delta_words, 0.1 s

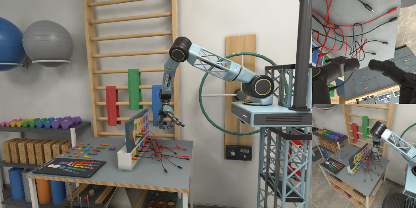R 60 395 1404, -4 87 -50, 84 -24 -49, 16, tips 0 -21 158, 30 125 157, 0 18 160, -30 122 160. Camera 1394, -1 15 99, 100 4 0

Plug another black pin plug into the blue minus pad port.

R right 21 down 31 tipaway 2 ccw 17 tipleft 2 close 1t500500500i500500500m500501500r500504496
